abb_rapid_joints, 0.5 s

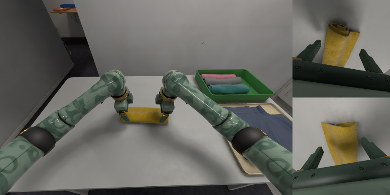R joints 63 17 -51 93 90 -124 6, 555 -76 68, 16 13 -98, -99 -1 -17, 100. L joints 63 20 -51 93 90 -122 4, 562 92 68, 18 -12 -98, 98 1 18, 101. Torso joints 237. Base. Head 0 45. Camera 192 0 523, 71 0 -71, 0 -100 0
T_ROB_R: MoveAbsJ [62.5,17.3,-50.9,93.1,90.4,-124.5,6.1], vmax, fine, tool0;
T_ROB_R: g_MoveTo 99.7;
T_ROB_L: MoveAbsJ [63.1,19.8,-51.4,93.4,89.9,-122.0,4.2], vmax, fine, tool0;
T_ROB_L: g_MoveTo 101.3;
Set_torso [236.9];
Set_base [0.0,0.0,0.0];
Set_head [-0.1,44.9];

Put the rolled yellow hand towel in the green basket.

T_ROB_R: MoveAbsJ [59.4,15.9,-52.3,89.8,83.3,-119.6,1.6], vmax, fine, tool0;
T_ROB_L: MoveAbsJ [59.9,18.4,-52.6,90.0,82.7,-117.0,-0.4], vmax, fine, tool0;
Set_base [0.0,-0.1,0.0];
Set_head [-0.3,44.9];
